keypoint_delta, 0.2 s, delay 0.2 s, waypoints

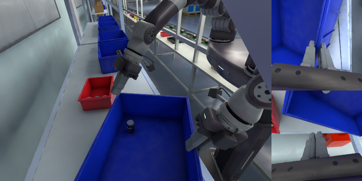R -95 290 428, -52 80 -30, 51 0 -86, 6. L 135 362 236, -46 89 9, 87 46 -17, 14. Camera 482, -4 57 82, 100 7 0

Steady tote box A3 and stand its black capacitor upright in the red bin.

R509512495475500544522500459 L503502500489495501498498500
